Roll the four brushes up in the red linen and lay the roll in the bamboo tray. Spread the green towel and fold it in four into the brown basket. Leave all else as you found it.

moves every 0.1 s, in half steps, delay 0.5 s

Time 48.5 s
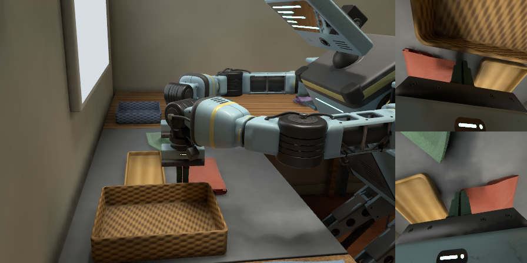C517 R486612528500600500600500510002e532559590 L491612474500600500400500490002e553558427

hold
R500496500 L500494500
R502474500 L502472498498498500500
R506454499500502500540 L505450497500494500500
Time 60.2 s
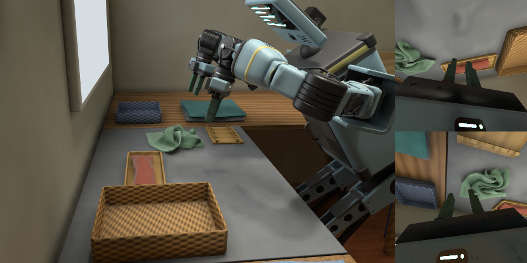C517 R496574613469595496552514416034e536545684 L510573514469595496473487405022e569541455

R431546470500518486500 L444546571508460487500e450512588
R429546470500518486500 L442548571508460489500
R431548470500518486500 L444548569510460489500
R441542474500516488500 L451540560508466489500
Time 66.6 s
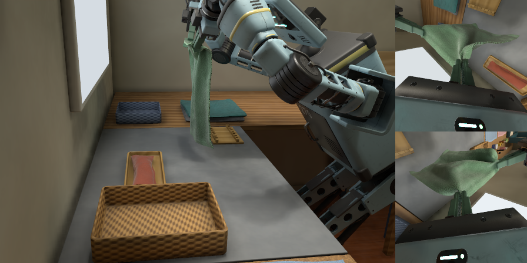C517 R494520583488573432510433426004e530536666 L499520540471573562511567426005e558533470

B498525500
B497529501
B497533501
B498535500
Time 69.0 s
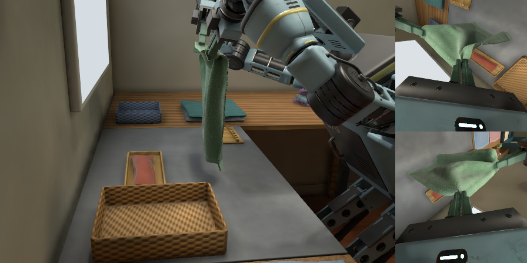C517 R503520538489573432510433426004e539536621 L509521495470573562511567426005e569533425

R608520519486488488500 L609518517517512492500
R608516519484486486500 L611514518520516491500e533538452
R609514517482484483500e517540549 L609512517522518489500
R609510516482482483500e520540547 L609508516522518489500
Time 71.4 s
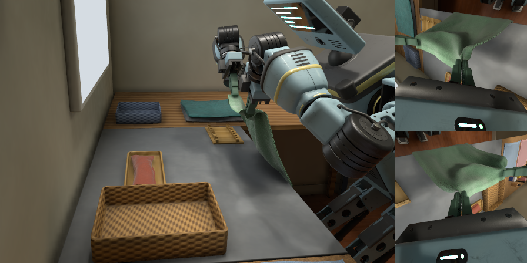C517 R529562542508585448513448416004e541558633 L535562499493585552511553416005e574555414

R425576489526500504500 L425574487474500496500
R425576489525500506500 L425576487474500498500
R427576490525500506500 L427574490474500498500
R431574490522500503500 L431572490476500499500
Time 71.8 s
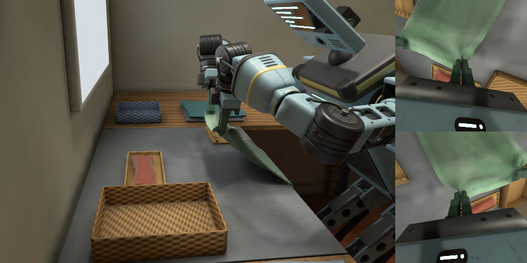C517 R510575540502595468513468406004e537556621 L516576497493595531513532406005e565553424

R445564492516500504500 L445562492484500500500
R460552494508500503500 L460552494490500501500
R473546494 L470546496
R476542497 L476542497
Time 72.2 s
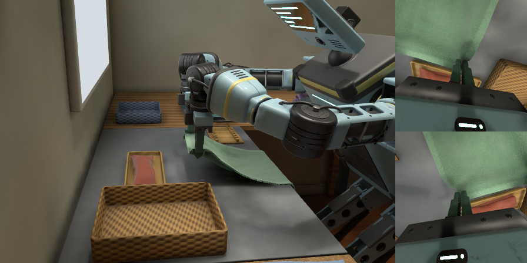C517 R492594537499599489514490402004e533559603 L498594494496599511513511402005e556556441

R484528498 L486528496
L496510499
R500500498502500502500
hold
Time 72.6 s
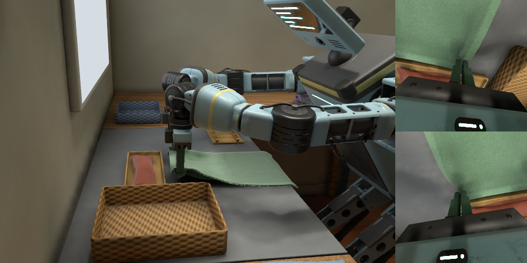C517 R482606536498600499514499401004e533561594 L488606493498600500514501401005e553559450

hold
R500498500500500500536 L500500500498500500535
hold
hold
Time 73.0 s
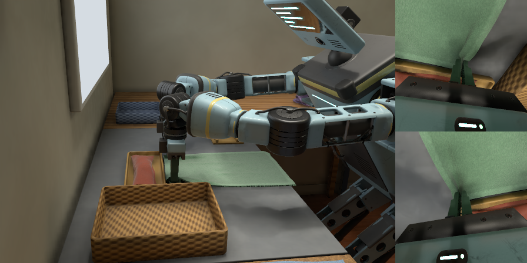C517 R479612536498600499514499401004e533563591 L485612492497600500514500401005e553561453

hold
hold
hold
hold
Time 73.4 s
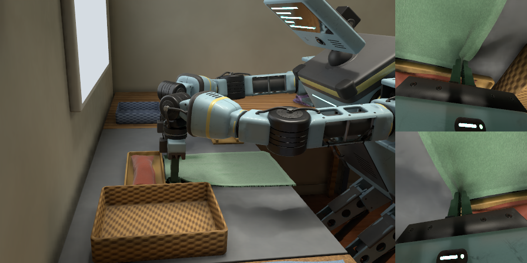C517 R479612535497600500514500401004e533563591 L485612492497600500514500401007e553561453

R501476508500498500500e499482510 L503476494500502500500e499480492
R503440521500494500505e495466521 L506438483500506500505
R520430531500476500500e496466544 L526428475500524498500
R543452536500452498500 L552454477500548498500
R555476540500438498500 L566478477500562498500
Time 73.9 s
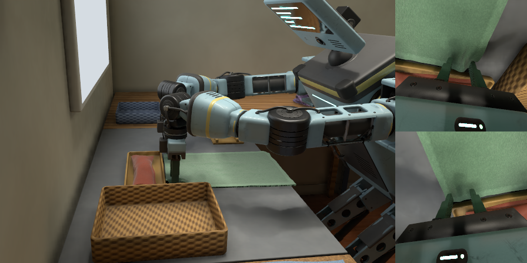C517 R479611535497600500514500401040e533563591 L485612492497600499514500401040e553561454

R559486541500434498500 L570486478500568498500
R561490541502432498500 L570488480501568496500
R563490539502430498500 L572490480501568496500e531496442
R563490539500430498500 L571490482500568498500
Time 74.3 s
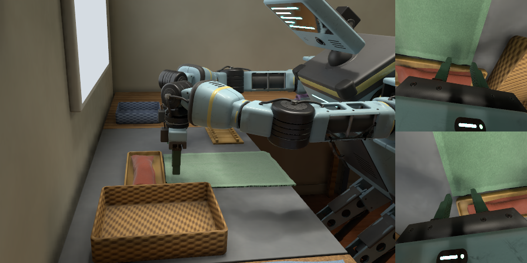C517 R481602539497600499522500402045e533558596 L487602489497600499505499400045e554555449

R563488539500432498500e516496559 L569490482500568498500
R561488539502432498500e517494553 L569490482499570496500
R561490539502432498500e517490549 L570490480499568496500
R561490539500432498500e522478556 L570490480500568498500
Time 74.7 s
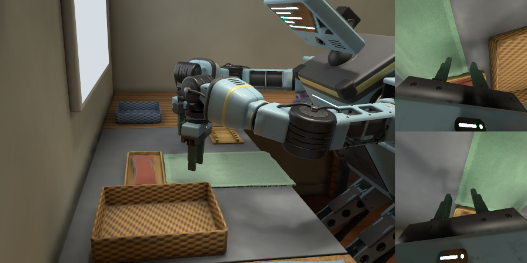C517 R493598548498600499565501424045e534558612 L502597484498600500458499409045e560556434

R561488539500432498500e523480552 L570490480500568498500
R546492529502450498500e517488535 L553492485500550498500
R520498513502478498500 L521496493500522498500
L502500498
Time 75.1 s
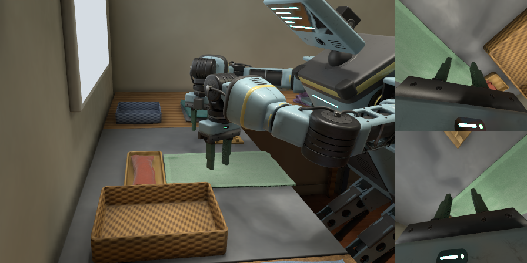C517 R507595556499600499594501466045e538558625 L517595480499600500419499442045e567555422

hold
hold
R499512478 L494512517
R500532445 L484532544
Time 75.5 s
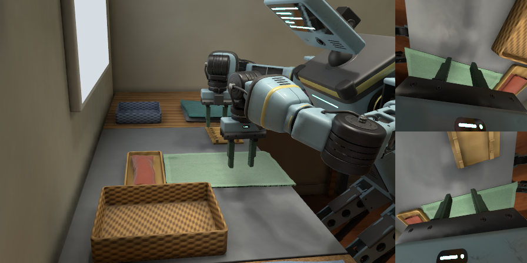C517 R519593564499600500599501511045e542555635 L531593476499600500401499484045e574555414

R500548427498502500500 L477548559500502500500
R500554431 L480554558
R501552452 L486552540
R502548474 L493546521
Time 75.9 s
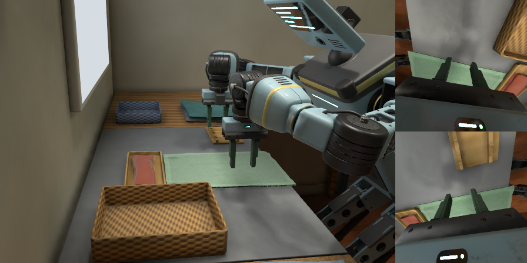C517 R519593564500600500599500514045e542554636 L531593476500600500401500486045e574555414

R500544488 L499544508
R499546496 L502546502
R500534500 L500534500
R502516500
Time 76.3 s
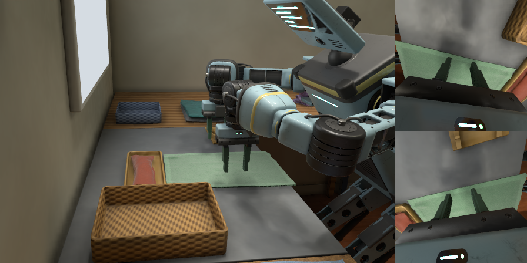C517 R519602551500600500599500512045e538559625 L527602486501600500401501487045e567559422

hold
hold
L500504500
hold
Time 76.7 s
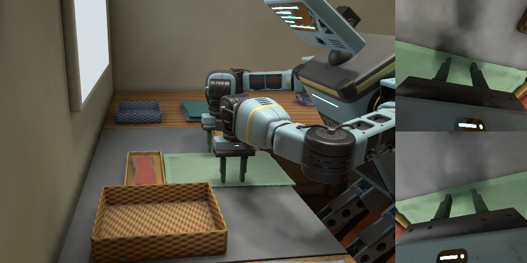C517 R519612547500600500599500512045e537565622 L527612489500600500401500487045e566564424

R500504502
hold
R500504500500500500490 L500506500500500500460
R500506500502500500490 L500506500498500500490
R500504502502500498490 L500504500498500500490
R500504502500500498490 L500504500500500500490
R500506502500500500490 L500506500500500498490
